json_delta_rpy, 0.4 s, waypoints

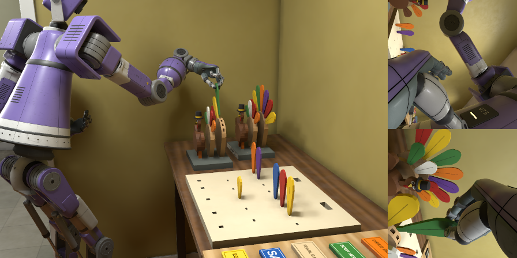R 551 -360 307, -50 -68 -54, 78 -62 7, 1, tips 14 38 124, 23 55 125, 6 54 126, -10 43 56. L 104 33 236, -57 -44 70, -57 82 5, 96, tips 15 12 123, 21 -106 124, 4 -106 125, -13 -107 122. Base. Camera -870 -1258 583, 78 56 -27, 58 -82 -3

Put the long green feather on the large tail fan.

{"right": {"position": {"x": -2.3, "y": -0.8, "z": -5.9}, "rotation": {"roll": 0.5, "pitch": 1.5, "yaw": 0.7}, "grip": 0.00, "thumb": {"thumb_x": 0.4, "thumb_y": 13.2, "thumb_z": -4.8}, "index": {"index_x": -1.1, "index_y": -5.6, "index_z": -2.1}, "middle": {"middle_x": -0.4, "middle_y": -7.4, "middle_z": -3.7}, "ring": {"ring_x": 0.0, "ring_y": 0.1, "ring_z": 0.0}}, "left": {"position": {"x": -0.2, "y": 0.3, "z": -0.1}}, "base": {"forward": 0.1, "left": -0.2, "turn_left": 0.0}}
